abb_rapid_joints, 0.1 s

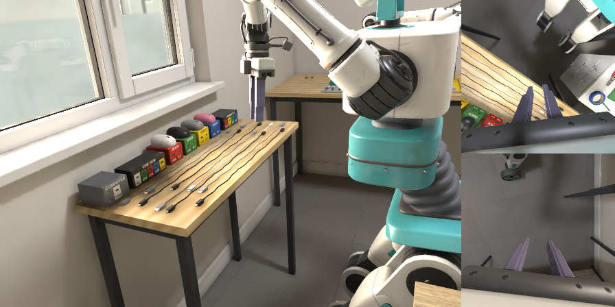R joints 67 123 -64 114 -83 92 -78, 200 -593 140, -4 -12 -99, 95 -31 0, 44. L joints 137 8 -121 97 133 -71 117, 409 25 189, 5 6 -100, -75 67 0, 24. Torso joints 298. Base. Camera -64 940 471, 50 -79 -36, -86 -50 -9
T_ROB_R: MoveAbsJ [66.8,122.6,-64.4,113.8,-83.4,91.8,-78.3], vmax, fine, tool0;
T_ROB_R: g_MoveTo 44.5;
T_ROB_L: MoveAbsJ [136.7,7.5,-121.3,97.0,132.6,-71.1,116.5], vmax, fine, tool0;
T_ROB_L: g_MoveTo 23.8;
Set_torso [298.3];
Set_base [0.0,0.0,0.0];

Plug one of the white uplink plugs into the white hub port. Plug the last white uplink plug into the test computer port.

T_ROB_R: MoveAbsJ [66.7,122.7,-65.3,114.0,-83.7,90.9,-78.2], vmax, fine, tool0;
T_ROB_R: g_MoveTo 24.6;
T_ROB_L: MoveAbsJ [136.3,4.3,-123.8,98.5,132.4,-67.2,127.3], vmax, fine, tool0;
